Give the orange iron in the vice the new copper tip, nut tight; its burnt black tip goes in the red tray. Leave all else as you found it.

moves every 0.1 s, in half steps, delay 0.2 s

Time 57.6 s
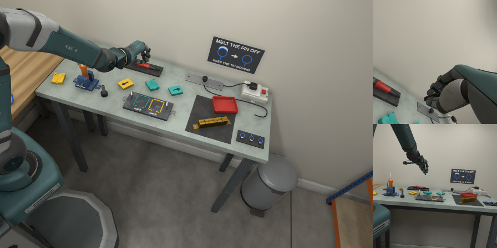C552 R486666455533585541550448569000t515541624i523557625m506555624e417578359

R632516487524532521500
R634516488520532523500
R634516488518530526500
R631516489515528526500t501506498
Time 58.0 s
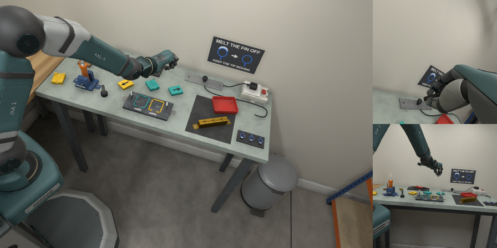C552 R513669454530583548573448545001t515541624i524557625m507556625e430584366

R631518489515528526500i499495498
R630522488515528526500
R627530488516528525500t501505498
R627538488518528526500t501506498
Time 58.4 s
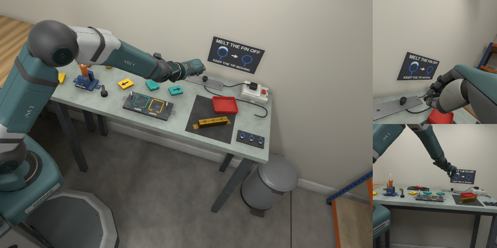C552 R539673452523583551589461523001t515540624i524557625m507556625e444594371

R621548489517528528500t501507498
R614554488518528526500t502508498
R596552489516524522500i499495498
R576542489512520517500
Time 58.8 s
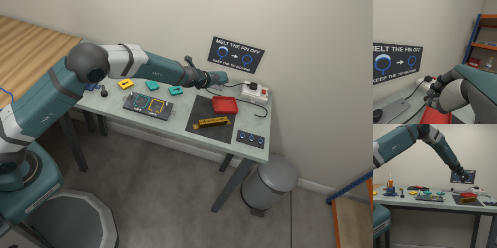C552 R563682451518580557597478501001t515540624i524556625m507555625e459610375

R543524493507512510500t501506498i499496499
R518510496t501504498m500499499
Rt501503499i499497499
Rt501502500
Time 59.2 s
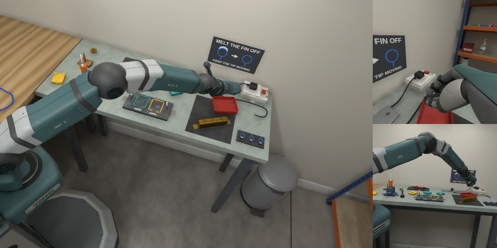C552 R573688450516578560599487491001t515540624i524557625m507555625e466621376

R501504498t501505499i499496499
R501526498t501509497i499495498m499497499
R502552494t501508497m500498499
R503568492500502500500t501505499i499497499m500499500
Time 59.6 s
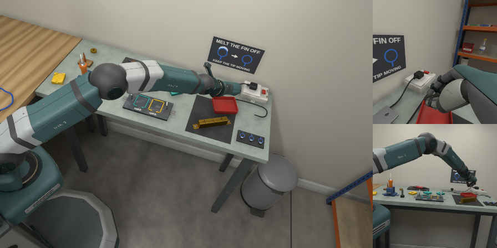C552 R574689450516578560599486491001t516540624i523557625m506555624e466622376

R505568494t501503499
R502554497t501504499i499496499
R501536498t501503499i500497499
R500516497t500501500i500499500m500499500
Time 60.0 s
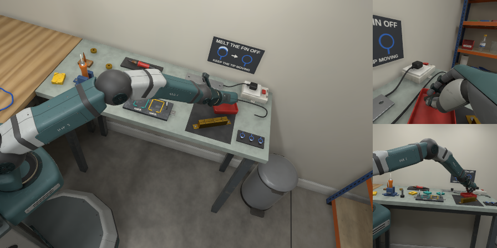C552 R574703449516578560599487490002t516540624i523557625m506556625e469629377

R500506497t500499500i500501500m500501500
Rt500497500i500504500m500503500
Rt500495500i500505500m500506500
Rt500487500i500512500m500513500
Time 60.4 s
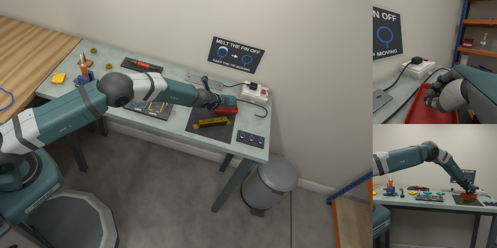C552 R574705448517578560599486490005t515538624i524559625m506557625e469630377

Rt500489500i500507500m500509500
hold
hold
hold
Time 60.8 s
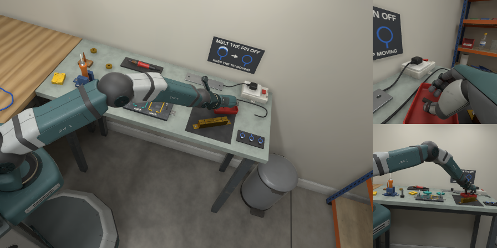C552 R574705448517578560599486490026t515527624i524568625m507567625e469630377

hold
hold
hold
hold
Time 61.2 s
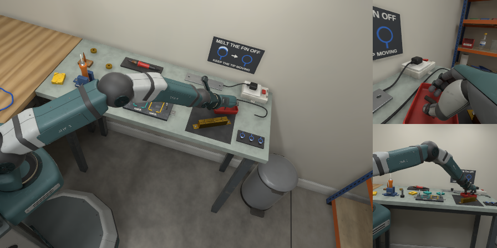C552 R574705448517578560599486490027t515526624i524568625m507568625e469630377

hold
hold
R495468494
R486438489498498496500
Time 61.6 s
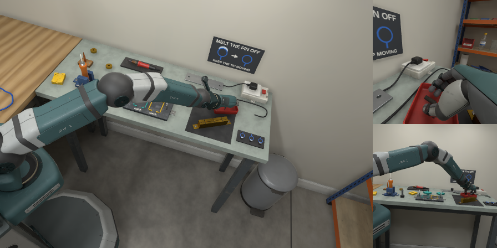C552 R574705448517578560599486490027t515526624i524568625m507568625e469630377

R461422498490486483500
R434428515481474468500
R409434531474464458500
R390444540472462451500
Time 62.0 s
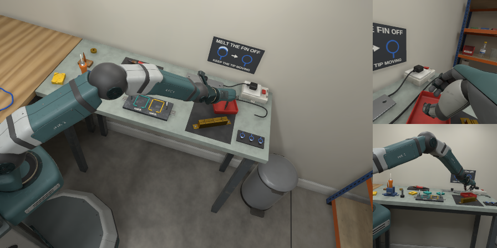C552 R567691448521580557597474501027t515526624i524568625m507568625e463616375

R379458544474464455500
R375472543479468464500
R373482542486472475500
R371490541490474483500
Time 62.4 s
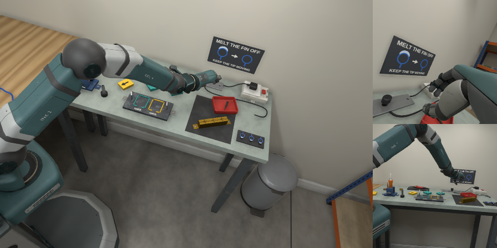C552 R544682455533581549580449530027t515526624i524568625m507568625e450601375

R370496540494476488500
R371500538494478491500
R371500538495478494500
R371500538496476495500
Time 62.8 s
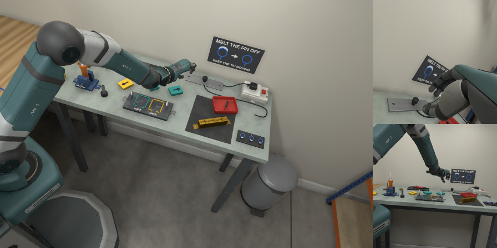C552 R518680462534580550568442546027t515526624i524568625m507568625e439594376

R368502538496476495500
R368502538496476495500
R371502538498474493500
R371502538498474493500
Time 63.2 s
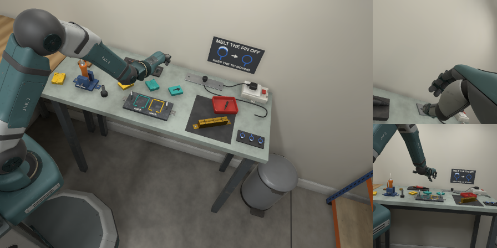C552 R491680469529579553556441558027t515526624i524568625m507568625e429589376

R369502537498474493500
R369500537498472493500
R368500538498472493500
R368502538496472495500
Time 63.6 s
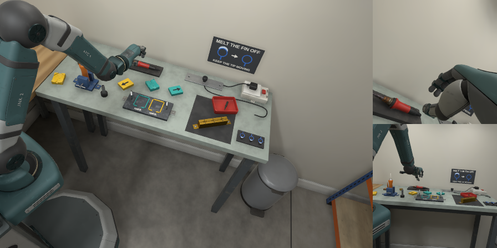C552 R465680476524579557541439568027t515526624i524568625m507568625e420586377

R368504538490472497500
R371504538483472500500
R371506541472472504500
R373510542460474507500
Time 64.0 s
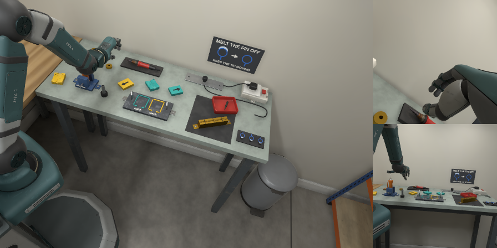C552 R439681483515582555524443578027t515526624i524568625m507568625e412585378

R380514542446476509500
R393518539440480510500
R414528531450484507500
R439538521464490505500
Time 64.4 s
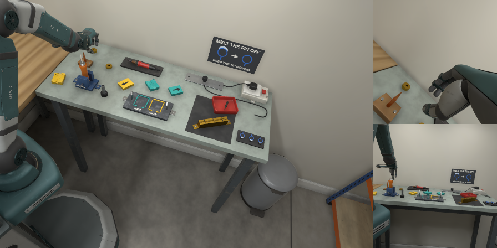C552 R415685490503597524511475596027t515526624i524568625m507568625e405586381

R467528510480496503500
hold
hold
R498500499
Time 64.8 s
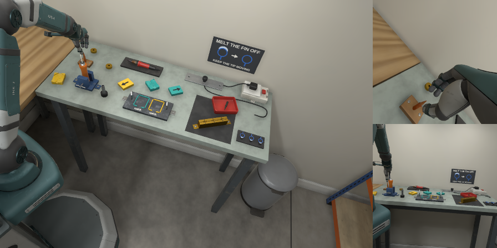C552 R407690493500600507507493599027t515526624i524568625m507568625e403590387

hold
hold
R500526497
R500552497t500501500
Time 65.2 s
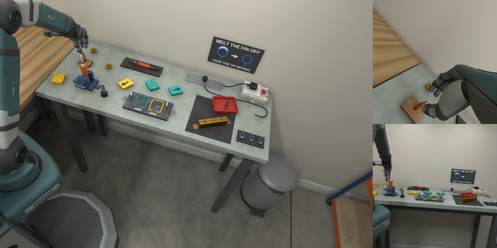C552 R407690492500600508507492599027t515526624i524568625m507568625e403590387

R500562497500500500500t500505499i500498500m500498500
R500550500t500502500
R500528500t500504500
Rt500499500m500501500
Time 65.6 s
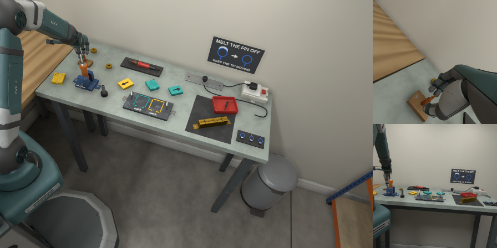C552 R406701492500600508507492599022t515529624i524566625m506566625e403594392

R501500498m500499500
Rt500504500i500495500m500495500
Rt500504500m500495500
Ri500495500m500495500
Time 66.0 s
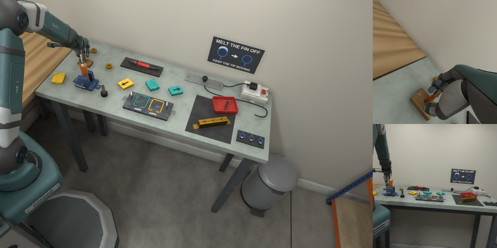C552 R407702492500600508507492599021t515529624i524565625m506565625e404594392

Rt500504500i500495500m500495500
Ri500495500m500495500
Rt500503500m500496500
Rt499500500i500499500m500499500
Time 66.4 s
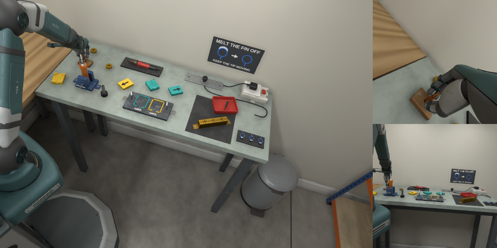C552 R407702492500600508507492599009t516534624i524558626m506558625e404594392

R500500500t500504499i500497499m500498499
Rt500502500i500499500m500499500
Rt500503499i500498499m500498499
Rt500505498i499497499m500497499
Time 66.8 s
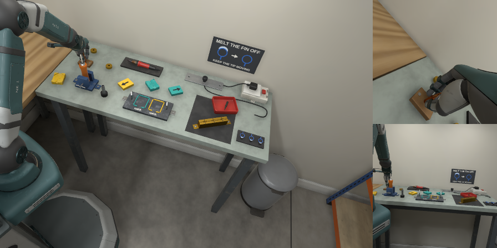C552 R407702492500600508507492599004t515537624i524555625m506556625e404594392

Rt501508497i499496498m499496498
hold
hold
R500482500m500497499
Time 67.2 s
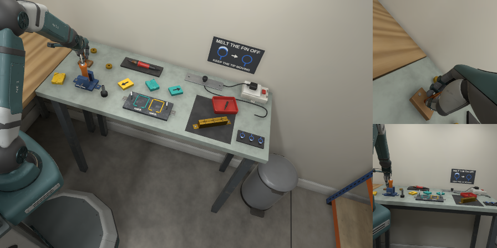C552 R407702492500600508507492599001t516539623i524554624m506554624e404594392

R500462500t500506498i499496499
R501444498
R503432492
R508414476500502500500
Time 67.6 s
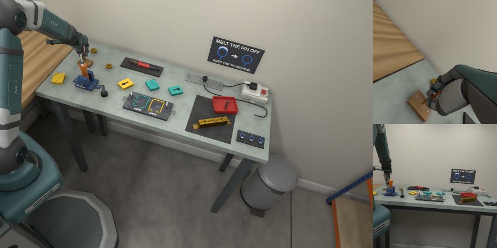C552 R407696492500600508507492599000t515539623i524555625m506554624e403591389

R513398457
R515394444500504500500
R518398436500504500500
R523412422500506500500
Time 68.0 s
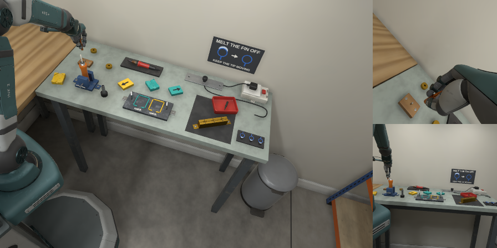C552 R409676484501600508509492599000t515539623i524554625m506554624e403582375

R527430410497508500500
R527456410497508500500
R525480421497508500500
R518506443
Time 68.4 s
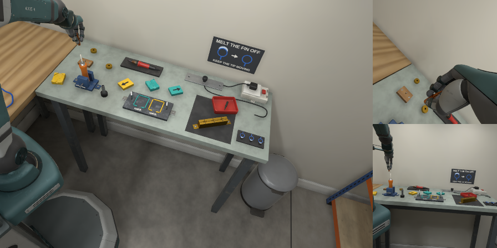C552 R414661467501600508514492599000t515539623i524554625m506554624e402575354

R512520467498504499500
R508518486
R504508495
hold
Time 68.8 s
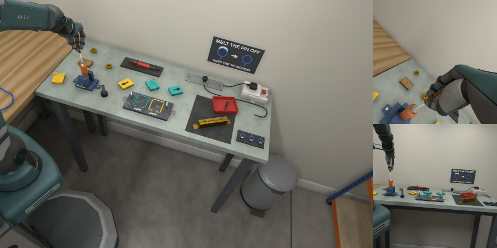C552 R416663459501600508517492598000t515539623i524554625m506554624e402574347

hold
R500504500507498498500
R500510497512496494500
R500512497
